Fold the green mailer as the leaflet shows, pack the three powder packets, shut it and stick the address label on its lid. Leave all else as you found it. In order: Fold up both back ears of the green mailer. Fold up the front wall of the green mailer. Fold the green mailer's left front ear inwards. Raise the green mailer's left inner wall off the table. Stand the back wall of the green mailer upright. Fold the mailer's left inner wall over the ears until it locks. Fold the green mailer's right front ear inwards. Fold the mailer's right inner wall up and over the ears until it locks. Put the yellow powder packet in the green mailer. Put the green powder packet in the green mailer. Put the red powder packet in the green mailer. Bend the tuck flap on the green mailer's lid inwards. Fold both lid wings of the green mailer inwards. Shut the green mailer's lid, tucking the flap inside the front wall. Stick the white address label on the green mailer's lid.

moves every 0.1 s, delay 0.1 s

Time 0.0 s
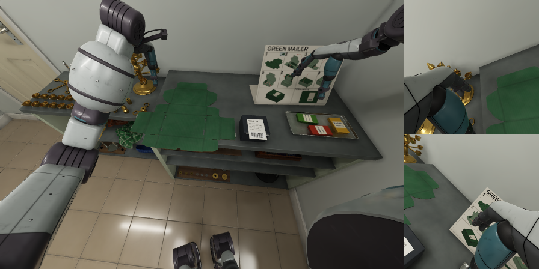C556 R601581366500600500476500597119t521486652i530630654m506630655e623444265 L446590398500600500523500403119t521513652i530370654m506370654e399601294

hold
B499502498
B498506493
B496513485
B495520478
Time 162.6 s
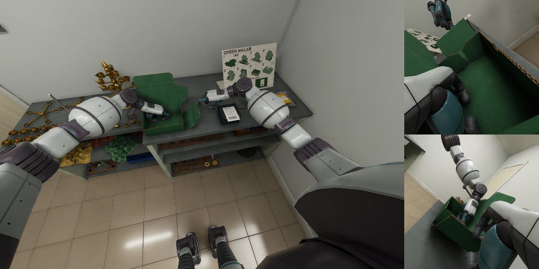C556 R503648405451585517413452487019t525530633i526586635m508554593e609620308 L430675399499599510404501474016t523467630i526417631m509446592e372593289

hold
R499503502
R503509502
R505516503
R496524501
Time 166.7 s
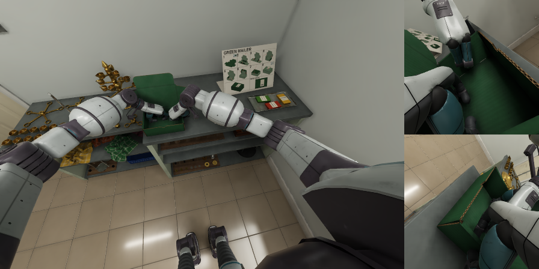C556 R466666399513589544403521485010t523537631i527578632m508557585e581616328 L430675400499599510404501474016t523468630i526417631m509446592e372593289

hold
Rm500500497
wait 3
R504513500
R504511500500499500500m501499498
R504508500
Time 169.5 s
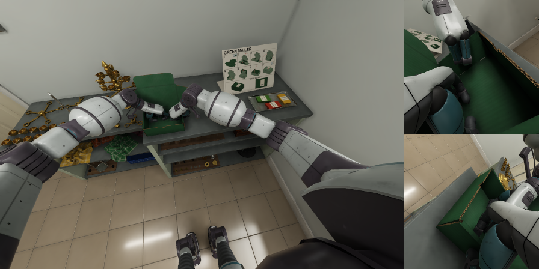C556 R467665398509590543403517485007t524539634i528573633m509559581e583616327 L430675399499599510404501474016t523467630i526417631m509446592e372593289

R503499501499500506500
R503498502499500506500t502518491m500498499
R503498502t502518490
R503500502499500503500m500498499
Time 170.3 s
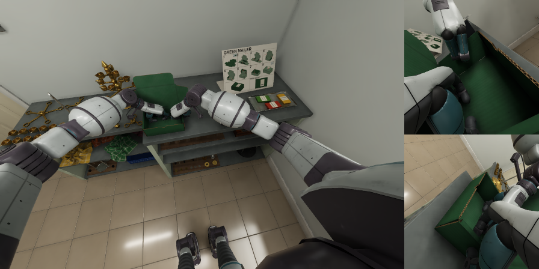C556 R467664398502591542402510485003t525541634i528572633m508557579e586617325 L430675399499599510404501474016t524468630i526416631m509446592e372593289

R500517501501500490500
R501520501501500490500
R502520501501500493500
hold
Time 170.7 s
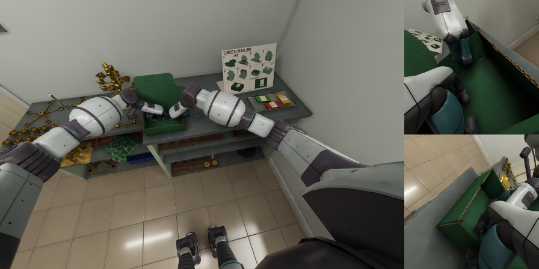C556 R467665399512589544403520485004t524540633i528571632m508556577e582616328 L430675400499599511404501473016t523467630i526416631m509446592e372593290

hold
R502515502t502515494i501490497m500500501
R502513502500499498500t500505498i500497499m500500501 L496517498
R502511502t500499500i501500500 L496517498500501501500
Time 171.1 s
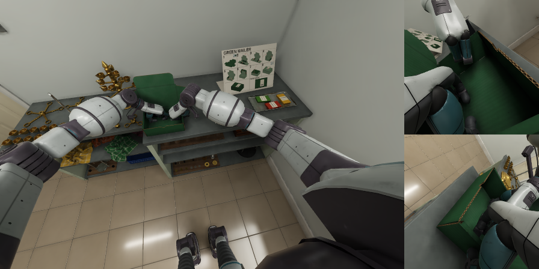C556 R467665399513589544403521486004t524540633i528571632m508557577e581615328 L430675400499599510404501473016t523467630i526416631m509446592e372593289

R502509502i501501500 L495517498
R502511502t501500500i500501500 Lt501503503i499498504m500500499
R502515502t501500500i500501500 L494513497499501501500m500500498
R502518502t501498500i499503501 L494493497m500500497
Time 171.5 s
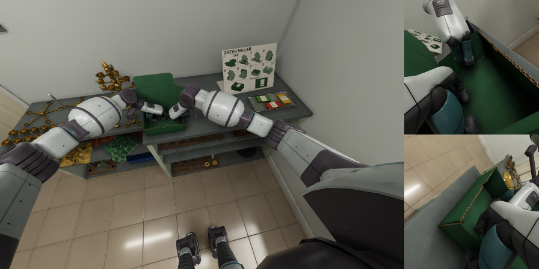C556 R467665398514589544404523485007t524537633i528572632m508557575e581615328 L430675399499599510403501474016t523466631i526415632m509446591e372593289

R503519502t500503500i498503504m501498519 L496471499t501501501i500501502
R504516502t500503499i498500503m501498518 L503454505t501495499i501507499m500500497e487477500
Rt500502499i499498502m500498514 L510448507501500499500t500491497i502511496m500500496e492475505
Rt501507497i501493497m500500502 L520456507501500496500t500493498m500500496e500485506
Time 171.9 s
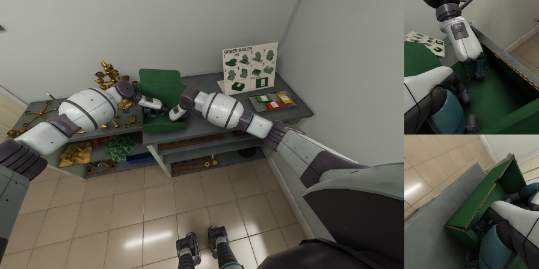C556 R467668397515588544404523485009t524537634i526578636m509554591e582616326 L432661398497599510403500474011t526463632i526418634m509445588e369588287

Rt501514494i502488493m500500496 L529465508501501492500t498506502i499496502m500500506e506495508
R500504499t502520491i503487492 L539480509501501491500t499508503e512504511
Rt502518492 L542492511501500492500e516508512
Rt502517493i502490496m500500496 L545506510500500494500e521511514
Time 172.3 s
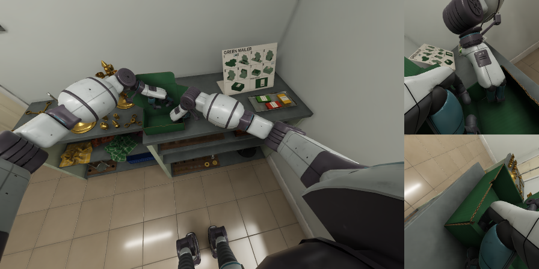C556 R468670398514588544404523485001t524541632i528569632m509556590e582616326 L445647403507599512404510475014t524466633i526417635m509446592e370584291

Rt501513495i500494498m500500496 L542515508500500498500
R500502499t501512495 L527515503
R500501499t502513494i501493497m500500496 L510507501
Rt502515493i502491495
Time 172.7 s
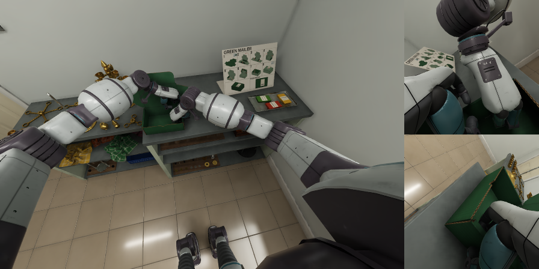C556 R468669398514589544404523485001t524542632i528569633m509558588e582616326 L459651405509599512404512475016t524467633i526416635m509445593e378588297

Rt502513494i502492496
Rt501512495i501493497m500500496 L499503499
Rt501510495i501495497
hold
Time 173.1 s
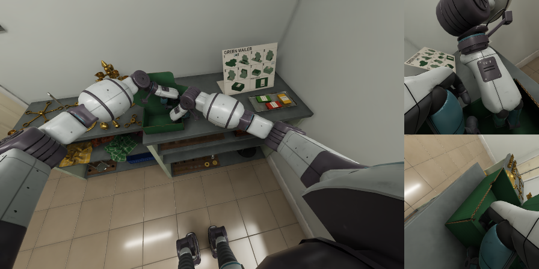C556 R468669398514589544404523485002t525542632i528569633m508560586e582616326 L459651406510599512404513475016t524467633i526416635m509445593e379588297

Rt501511495i501494497
R501502498 L500503499
R501502497t501510496 L501504499
R501502497t501512495i501493497 L501504499
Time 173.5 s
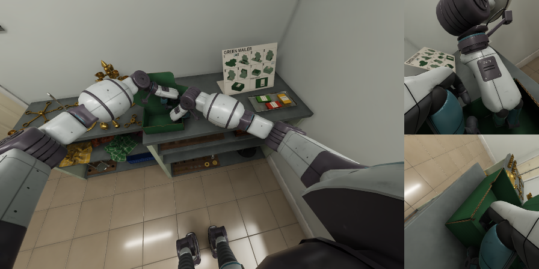C556 R468669397514589544404523485002t525542632i528569633m508560585e582616326 L459651406510599512404513475016t524467633i526416635m509445593e378588297

R501502498t501510495i501495497
hold
hold
L501510502500503500500
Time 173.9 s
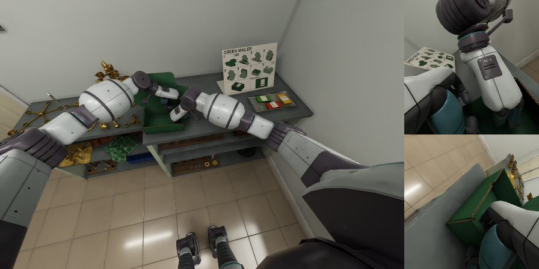C556 R468669397514589544404523485002t525542632i528569633m508560585e583616326 L459652405510599512404513475016t524467633i526416635m509445593e379588297

R500503500i501495498 L502517504500506500500
L502518503
R501503500t501512495i501494497 L500512502
R501504500t501513494i501492496 L499514500
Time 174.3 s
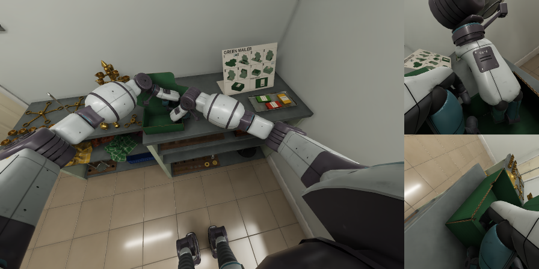C556 R468670397514589544404523485002t525542632i528569633m508560585e582616326 L460656407511599512403513480015t524467633i526418634m509445593e382591299

R500504500t501511496i501494497 L499517500
Rt501504499i501498499m500500499 L499519500i499498503
R500503500t501500500i500501500m500500499 L498521499
Rt501499500m500500499 L498523499i499497506
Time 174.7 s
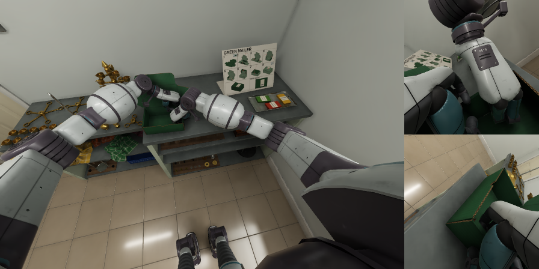C556 R468670398514589544404523485003t524542632i528570633m508561585e582617327 L460657408513598513403515480015t524467633i526418631m509445593e383592299

R500501501t501499500m500499500 L498525499
Rt501499500i500502500 L498527499i499496508
R500500503t500497500i499503500 L498529499i498496508e504503502
R500499503t500493501i499509501m500498502 L498530499i498495509
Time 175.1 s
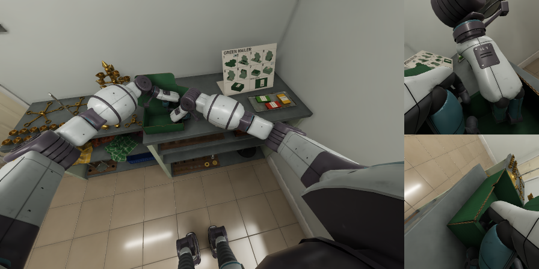C556 R468670398514589544404523485006t525539632i528571633m508560585e582617327 L461658409515598513404517480015t524467633i526418631m509445593e384594299

Ri499509502m500496504 L498527499
R500499504t500497501i499507502m500495507 L498515499i498494510
Rt499501500m500496506 L498501500i498494510
R499497505m500497506 L499488501
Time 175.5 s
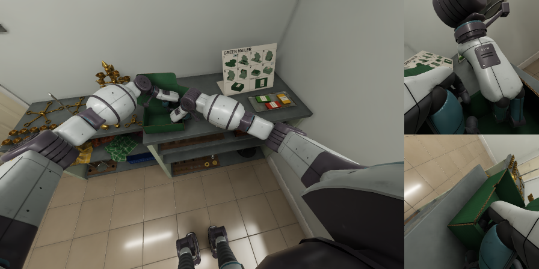C556 R468670397514589544404523485014t525534633i526580635m508555591e583617326 L460657407515598512404517480017t524467633i525415636m509445593e383593299

Ri500501500m500499502 L499479502
Rm500500499 L500480501i500502498e495484504
L500491499i501504495
L500501498i501504494
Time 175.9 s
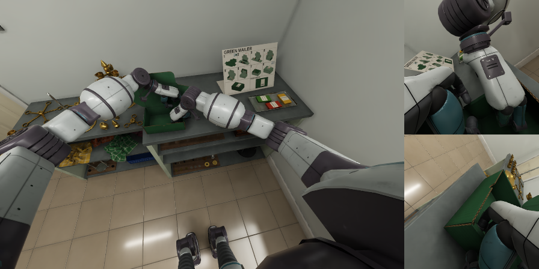C556 R468668397514589544404523485013t524534633i526581635m508554594e583616326 L460650407511599512403513480018t524467633i524413640m509445593e380588298

R500502500
Rt500501500
hold
hold
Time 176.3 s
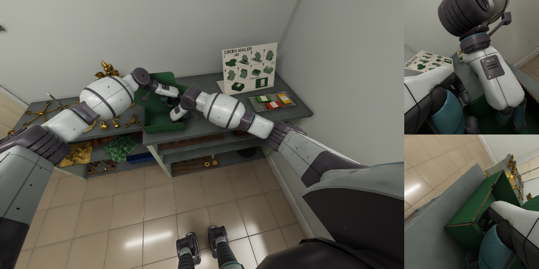C556 R468669397514589544404523485013t524534633i526581635m508554593e583616326 L460650407510599512403513480016t524467633i525416635m509445593e380587299

hold
R502492498498501502500 L480495491499493500500
R503482498497503505500 L460489483498485500500
R503472498496504508500 L450485479498482500500e455487462
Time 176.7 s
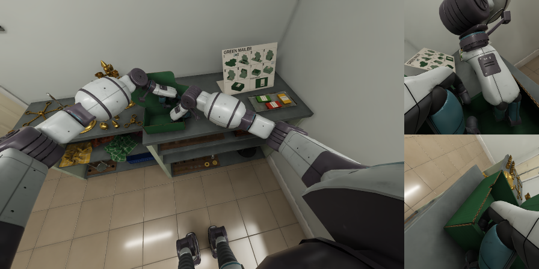C556 R469666396513590543403520486014t524534634i526581635m508555593e583616325 L454648404509599512404512473016t524467633i525416635m509445593e377587296

R502470496494504509500t500502499 L453487479498482499500e460485463
R503470499491503510500 L455488482498482499500e465486464
R502473502489501511500 L458488484498482498500e469487466
R501477501489501511500 L461490486498483497500e473489467
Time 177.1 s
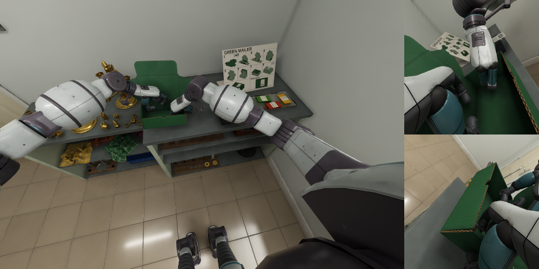C556 R469653396502594533401506489014t524534634i526582635m508555593e588614326 L434641397507599512416512448016t524467633i525416635m509445593e360581281

R502479501490503509500t500503498m501498500 L461491487498483496500e477490469
R507479503491506509500m501495500 L458489489498483496500t496508501
R511483504492508509500m501491498 L456491488498483495500t493515503
R515488505492510509500t501505498m501487496 L456494489498484494500t489522505
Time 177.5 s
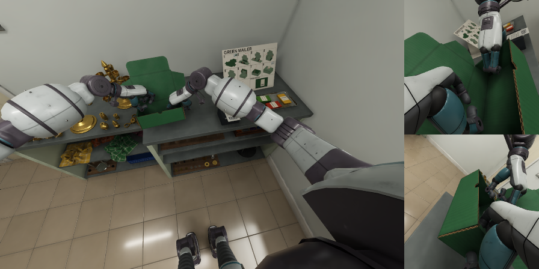C556 R468644394494598521400496494022t524530635i526582635m508564596e588612327 L421636392509599511434514426004t529455630i525416635m509445593e350575269

R509487501493512510500m501489494 L467493490499485492500t494515503
R511492501494514507500t500509495m501490495 L466494492498483493500t500502501i500505499
R515494503495515506500t499510495m501488493 L459494493498482494500t502496500i500513497e486490474
R520497504496517506500t500510495m501486492 L453493494498480494500t503494499i498522494e486488472
